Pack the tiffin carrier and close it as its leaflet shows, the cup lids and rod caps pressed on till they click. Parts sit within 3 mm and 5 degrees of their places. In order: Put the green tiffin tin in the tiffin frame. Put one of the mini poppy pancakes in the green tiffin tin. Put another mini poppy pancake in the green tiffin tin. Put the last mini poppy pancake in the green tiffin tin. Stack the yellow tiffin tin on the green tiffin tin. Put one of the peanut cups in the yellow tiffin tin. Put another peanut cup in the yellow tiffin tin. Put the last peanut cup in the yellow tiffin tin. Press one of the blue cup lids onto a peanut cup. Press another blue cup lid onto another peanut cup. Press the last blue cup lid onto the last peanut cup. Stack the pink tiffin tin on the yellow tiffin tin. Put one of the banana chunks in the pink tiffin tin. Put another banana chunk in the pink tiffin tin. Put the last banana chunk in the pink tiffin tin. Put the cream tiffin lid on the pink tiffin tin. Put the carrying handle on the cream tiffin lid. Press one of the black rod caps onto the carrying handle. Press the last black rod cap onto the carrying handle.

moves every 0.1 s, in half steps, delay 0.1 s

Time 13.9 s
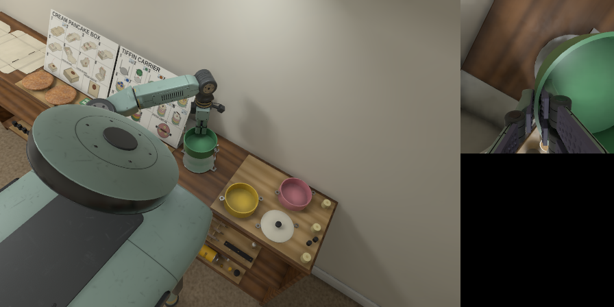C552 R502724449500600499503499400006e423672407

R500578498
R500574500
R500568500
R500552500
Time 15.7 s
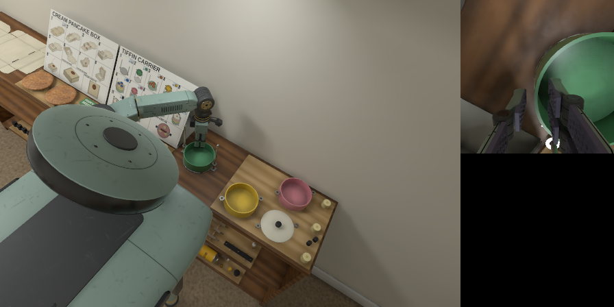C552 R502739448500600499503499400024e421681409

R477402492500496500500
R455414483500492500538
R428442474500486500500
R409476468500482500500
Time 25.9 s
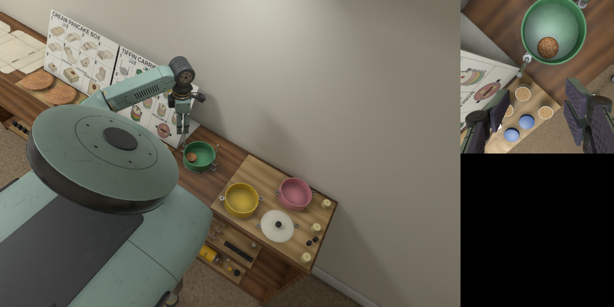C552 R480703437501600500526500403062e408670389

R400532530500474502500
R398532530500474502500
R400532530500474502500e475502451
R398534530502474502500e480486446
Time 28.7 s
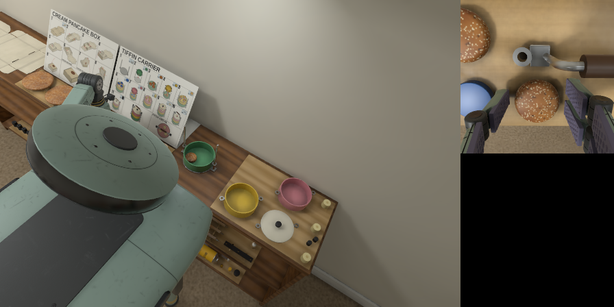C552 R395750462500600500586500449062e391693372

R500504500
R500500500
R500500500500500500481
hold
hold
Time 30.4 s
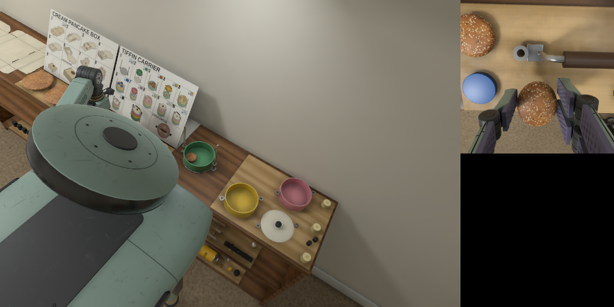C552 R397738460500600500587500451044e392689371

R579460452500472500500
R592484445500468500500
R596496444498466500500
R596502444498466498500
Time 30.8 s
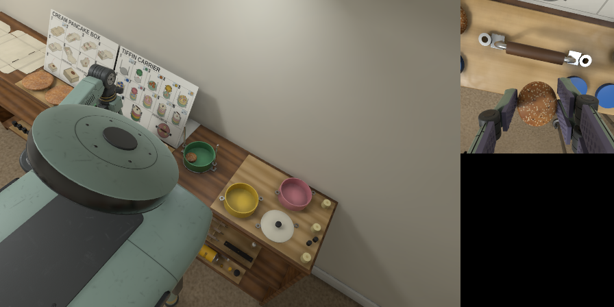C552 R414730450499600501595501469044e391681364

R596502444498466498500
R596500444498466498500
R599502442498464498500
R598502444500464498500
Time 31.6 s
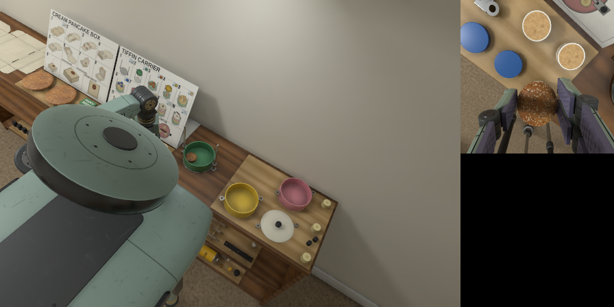C552 R454731428499600500598500517044e393673360

R611500473500468498500e527498573
R610502485500470498500e533508590
R611500495500470498500e544504599
R610502503498472498500e555508606
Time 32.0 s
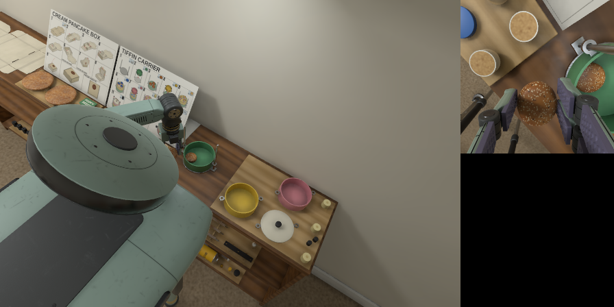C552 R477731424499600501592500540044e398673375

R610504507498474498500e565510605
R606510509500474498500e567498589
R590518509500478498500e563506575
R562526506500484500500e544528561
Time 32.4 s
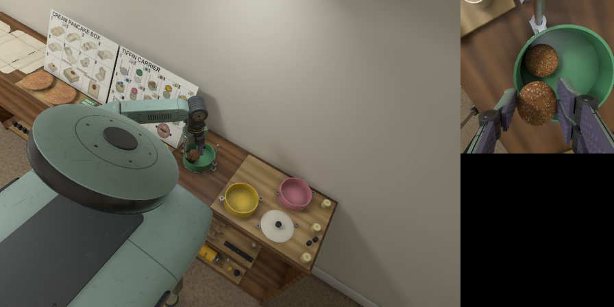C552 R499732425500600500583500556044e411673396

R534530504e522534539
R512520501
R504506500502500498500
hold
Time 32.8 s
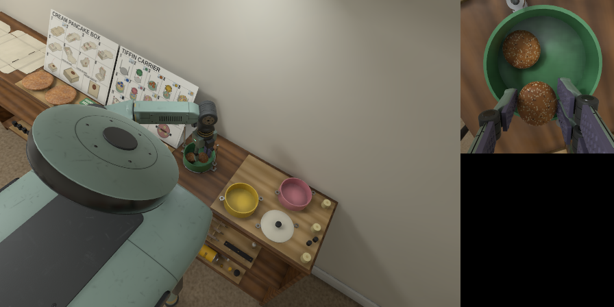C552 R505737426499600500580501560044e418677405

hold
hold
hold
R498520500
R498540502
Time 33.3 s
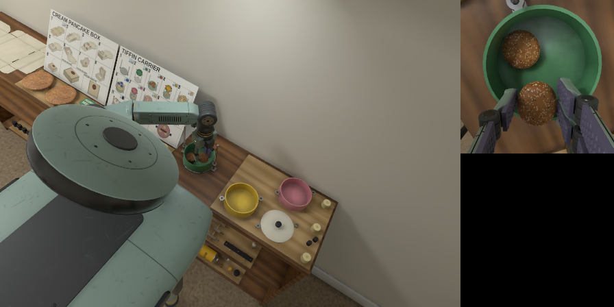C552 R505737426500600500580500560044e417677405

R498550502
R500544500
R500536498
R500526500
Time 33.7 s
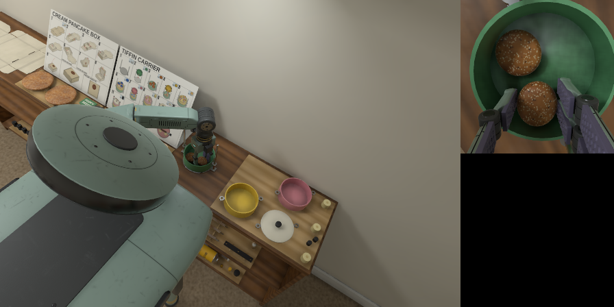C552 R505746426500600500580500560044e417681406

R500514500
R500504500500500500509
R500500500
hold
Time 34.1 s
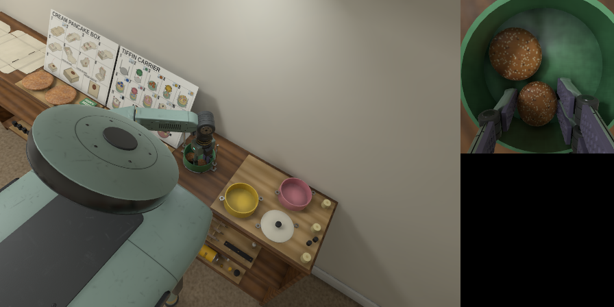C552 R505749426500600500580500560045e417683406

hold
hold
hold
R500474500
R500444500
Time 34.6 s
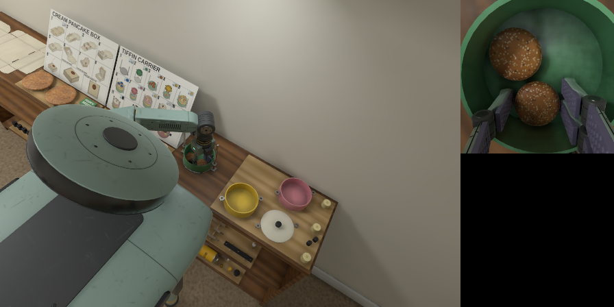C552 R505749426500600500580500560053e417683406

R496416500
R490402499e496466481
R468404495500502500500
R441420488498506500509
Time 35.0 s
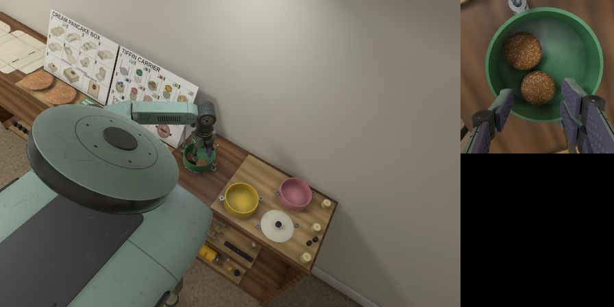C552 R504734426500600501580500560053e417676403

R415452483498508500500
R399480481498510500500
R392500479500512502500
R390506478500512502500e434516397
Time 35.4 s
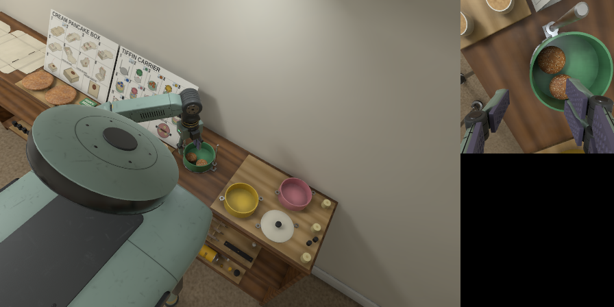C552 R489723423501600500583499556062e405677390

R389508482500512502500e443514393
R390506491498512502500e455506395
R389508505498512502500e466506404
R393508519500512502500e478496417
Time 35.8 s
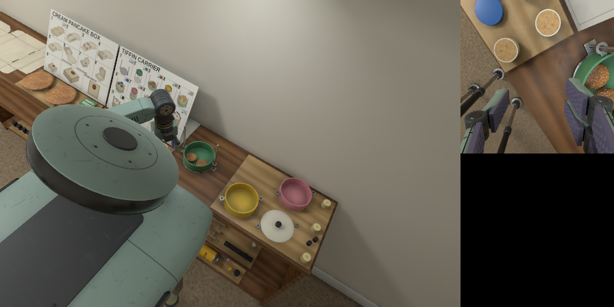C552 R466724419501600500588499548062e393681369

R396508533500514502500e488494440
R400508548500516502500e491504467
R411508561500516502500
R416510572500514502500e503500512
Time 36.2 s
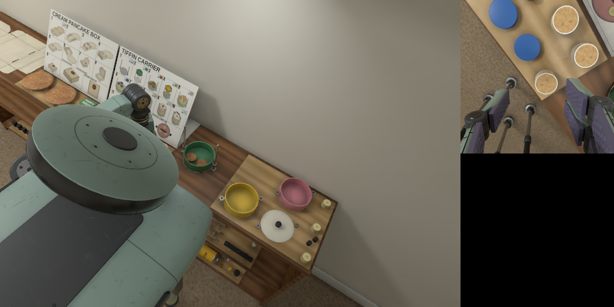C552 R445725426501600500592499539062e390681356

R421508578502514502500e510482521
R423508580502514502500e509490529
R425508581502516500500e508506541
R425510583502516500500e509514549
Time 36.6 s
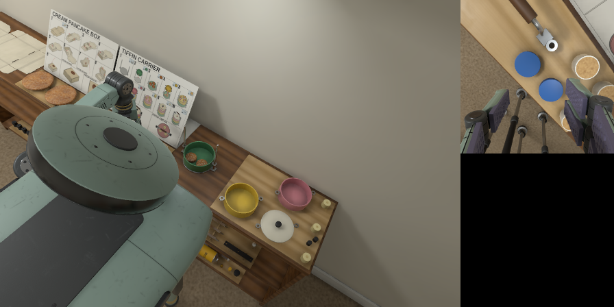C552 R428727441500600499596500530062e391680360

R423508582502514502500
R425508581502514502500
R425508581502514502500
R427508581502514502500
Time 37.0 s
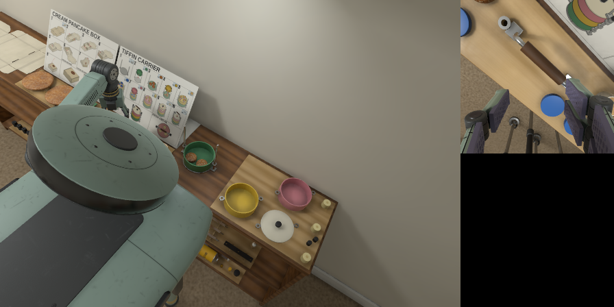C552 R412728457501600499598499519062e393683371

R427508581502516502500
R427512583502516502500
R432520575502514502500
R443526564502510502500
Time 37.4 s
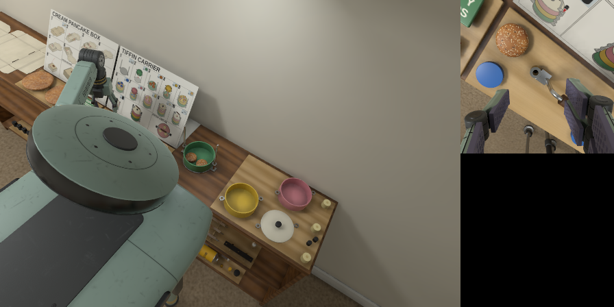C552 R396730474501600499600499508062e399685385

R461530544504508502500
R481532526
R493522511
R499508506
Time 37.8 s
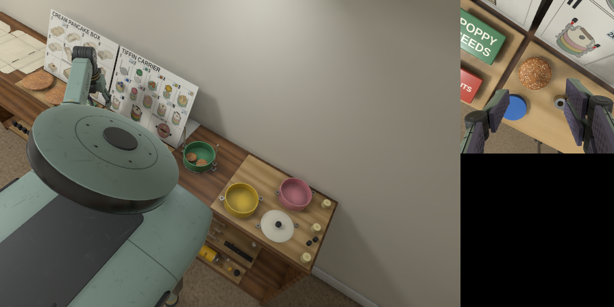C552 R387736483501600500600499502062e405689396

R502500502500500502500
hold
R500504502
R500522502
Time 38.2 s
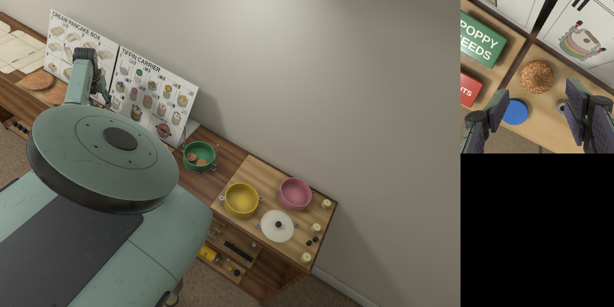C552 R387737483500600500600500502062e406689396

R500542502
R500554500
R500552500
R500542500
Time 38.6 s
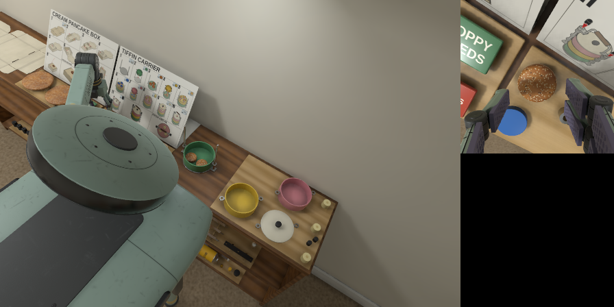C552 R387744484500600500600500502062e405692396

R500530500
R500514500
R500504500
hold
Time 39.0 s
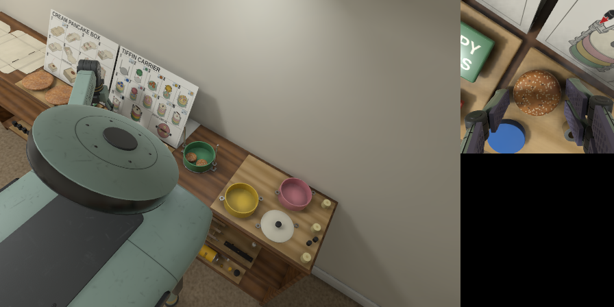C552 R387751484500600500600500502062e404696395

R500500500500500500481
hold
hold
hold
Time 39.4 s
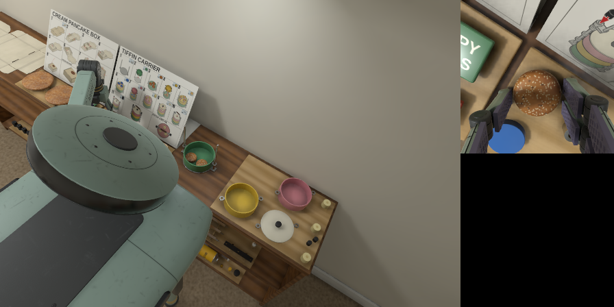C552 R387751484500600500600500502053e404696395

hold
hold
hold
R500502500
